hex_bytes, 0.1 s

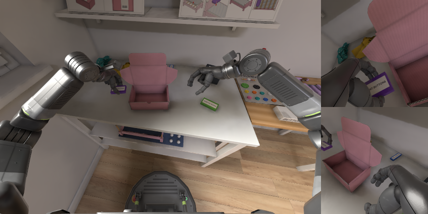R 159 347 379, -47 86 -18, -36 1 93, 47, tips 15 16 124, 24 78 126, 7 78 126, -10 41 66, -21 39 59. L -218 387 421, 14 99 2, 11 1 -99, 46, tips 15 -16 124, 24 -76 125, 7 -77 125, -10 -42 56, -22 -42 51. Base. Head 0 46. Camera 514, 0 79 61, 100 0 0

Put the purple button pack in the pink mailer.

7F580680180080080082580080080080080080080080080080080080080080080092F80F8317EF809845AE3800800800800800800800800800800800800800800800800800800800800
